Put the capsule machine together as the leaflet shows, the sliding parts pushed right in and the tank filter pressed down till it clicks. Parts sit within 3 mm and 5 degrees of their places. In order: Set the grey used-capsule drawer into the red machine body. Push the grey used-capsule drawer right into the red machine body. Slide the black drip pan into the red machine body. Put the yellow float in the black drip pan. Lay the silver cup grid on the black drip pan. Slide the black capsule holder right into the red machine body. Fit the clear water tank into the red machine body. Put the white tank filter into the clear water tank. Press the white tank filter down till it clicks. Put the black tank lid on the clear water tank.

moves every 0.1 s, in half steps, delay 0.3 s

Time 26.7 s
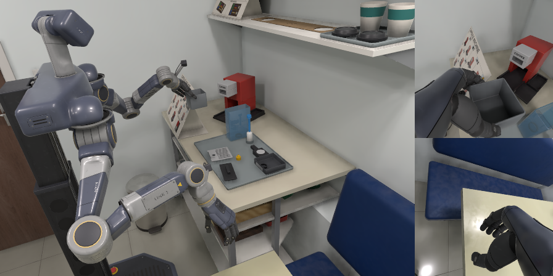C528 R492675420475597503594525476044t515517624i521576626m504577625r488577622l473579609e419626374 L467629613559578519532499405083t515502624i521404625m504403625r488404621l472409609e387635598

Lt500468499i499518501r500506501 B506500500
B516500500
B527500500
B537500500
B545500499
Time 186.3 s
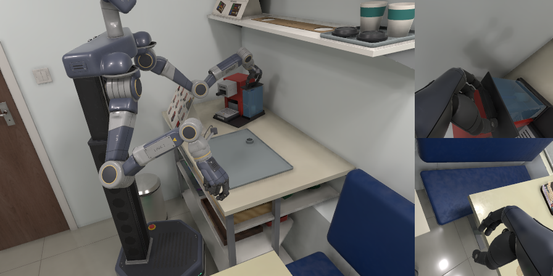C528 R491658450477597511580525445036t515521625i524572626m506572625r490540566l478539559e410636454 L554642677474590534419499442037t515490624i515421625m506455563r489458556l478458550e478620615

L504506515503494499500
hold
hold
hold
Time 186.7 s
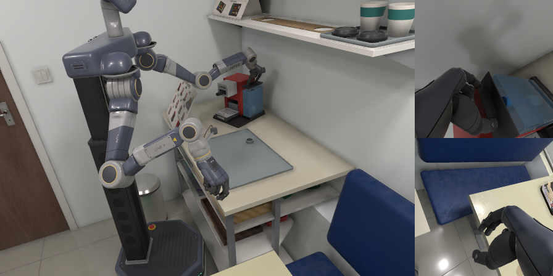C528 R491658450477597511580525445036t515521625i524572626m506572625r490540566l478539559e410636454 L556644685471590532425500433037t515490624i515421625m506455563r489458556l478458550e481613621

L498500499
L498502499498500499500
L498506499496500498500
L498508499496500498500
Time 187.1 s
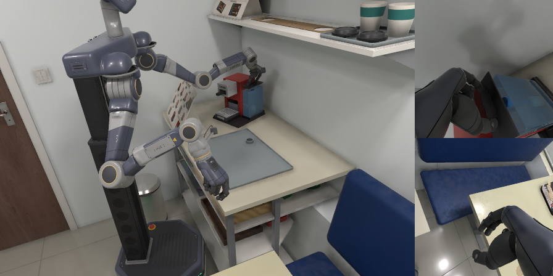C528 R490658450477597511580525445036t515521625i524572626m506572625r490540566l478539559e410636454 L556644685472590532425500433037t515490624i515421625m506455563r489458556l478458550e480614620

L498508499
L498508499
L498508499
L498508499
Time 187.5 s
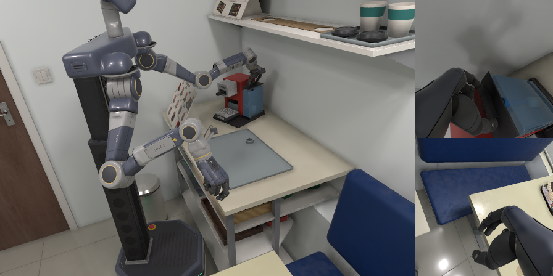C528 R491658450477597511580525445036t515521625i524572626m506572625r490540566l478539559e410636454 L556646685472591530425499433037t515490624i515421625m506455563r489458556l478458550e480614621

L497508501
L497508501
L496506498
L496508498
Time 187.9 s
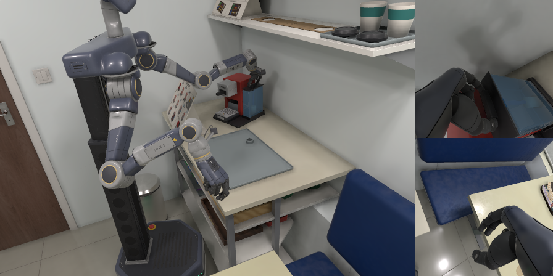C528 R491658450477597511580525445036t515521625i524572626m506572625r490540566l478539559e410636454 L556648685472591530425499433037t515490624i515421625m506455563r489458556l478458550e480614621

L498508499
L498506499
hold
L498498499
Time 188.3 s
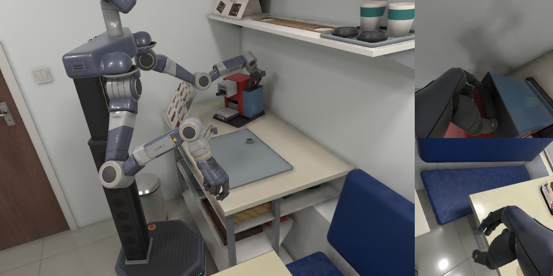C528 R490658450477597511580525445036t515521625i524572626m506572625r490540566l478539559e410636454 L556650685472591531425500433037t515490624i514421625m506455563r489458556l478458550e480615621

hold
hold
hold
hold
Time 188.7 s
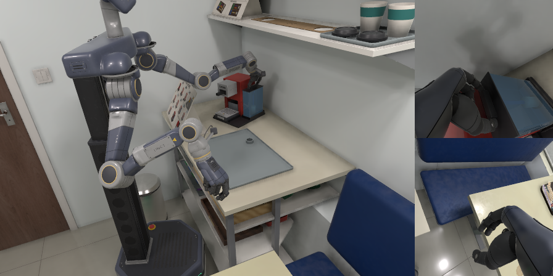C528 R491659450477597511580525445036t515521625i524572626m506572625r490540566l478539559e410636454 L556650685472591531425500433037t515490624i514421625m506455563r489458556l478458550e480615621

hold
Lt501481498i502518497
Lt500493500i501507500
Lt500501500i500499500
Lt500502500i500498500
Lt500503500i500497500
Lt500504500i500497500
Lt501506500i501491500m500501505r500502503l500501501
Lt501503500m500500506r500502506l501502505
Li501495500m500500506r500501505l500502504
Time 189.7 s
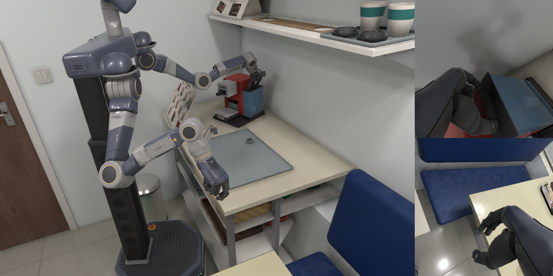C528 R490658450477597511580525445036t515521625i524572626m506572625r490540566l478539559e410636454 L556650685472591530425499433043t514494625i514417625m506455563r489458556l478458550e480615621

Lt500499500m500500506r500500503l501501506
L498498499i500501500m500501505r500500502
L502482494l501501504
L507462488m500500502r500500502l500500502
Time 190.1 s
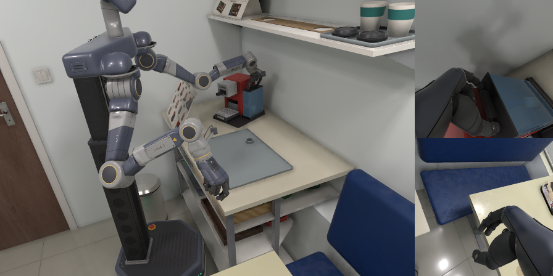C528 R490658450477597511580525445036t515521625i524572626m506572625r490540566l478539559e410636454 L556650685472591530425499433049t515497625i515410625m506456569r490459561l478460555e480615621

L512450483r500500502
L511448481r500500502
L490460478506494502500r500500502
L461476474512490503500
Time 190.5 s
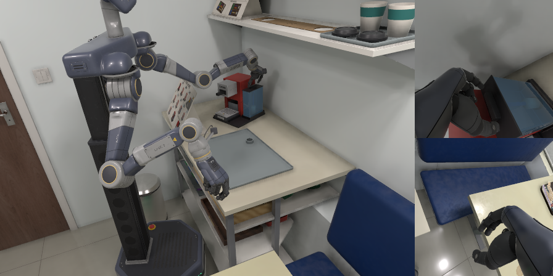C528 R491658450477597511580525445036t515521625i524572626m506572625r490540566l478539559e410636454 L558645683472591530425500434048t515496625i515411625m506456574r490460564l478461559e481613620

L432490471515490500500
L411494470513494495500
L403490467505500489500
L405484467497508488500
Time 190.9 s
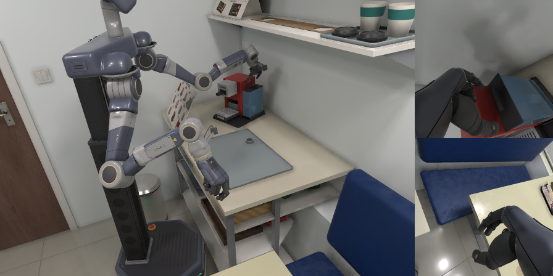C528 R491659450477597511580525445036t515521625i524572626m506572625r490540566l478539559e410636454 L551637677470589536429504430048t515496625i515411625m506456574r490460566l478461559e478619615

L419486476488508497500
L437492484483506510500
L455496487485504513500
L466498492
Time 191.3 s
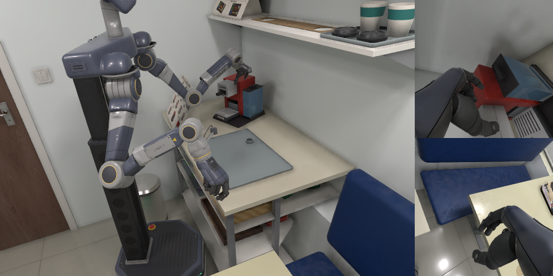C528 R490658450477597511580525445036t515521625i524572626m506572625r490540566l478539559e410636454 L532635670478591536427509432048t515496625i515411625m506456574r490460566l478461559e465634610

L480498496498500506500
hold
hold
hold
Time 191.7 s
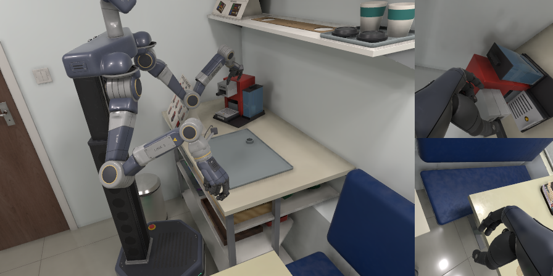C528 R491659450477597511580525445036t515521625i524572626m506572625r490540566l478539559e411636454 L524634668472591530425500433048t515496625i515411625m506456574r490460566l478461559e464635609

L497500501
hold
hold
hold
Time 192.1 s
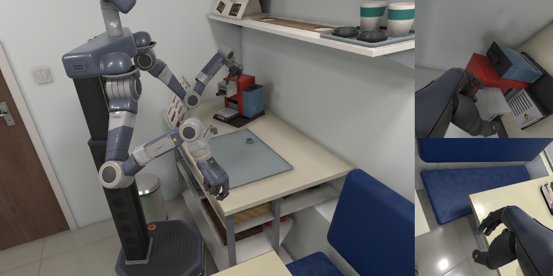C528 R490658450477597511580525445036t515521625i524572626m506572625r490540566l478539559e410636454 L524634668472591530426499433048t515496625i515411625m506456574r490460566l478461559e465634610

hold
hold
hold
hold
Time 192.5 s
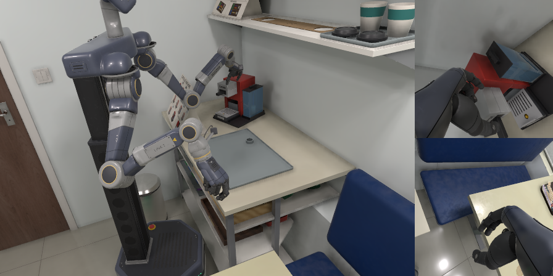C528 R490658450477597511580525445036t515521625i524572626m506572625r490540566l478539559e410636454 L524634668472591530426499433048t515496625i515411625m506456574r490460566l478461559e465634609

done
